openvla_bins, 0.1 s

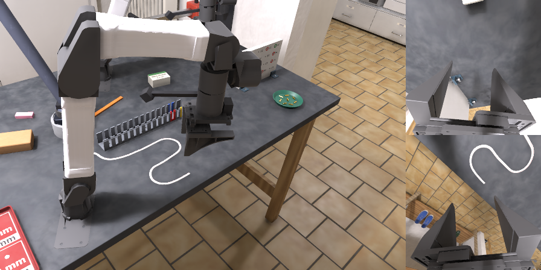R -40 13 748, -10 76 65, -13 -65 74, 75. L -33 -325 1168, -4 77 64, -15 -64 76, 75. Camera 1450, 8 -76 -65

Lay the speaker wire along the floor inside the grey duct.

128 128 128 128 128 128 229 128 128 128 128 128 128 228
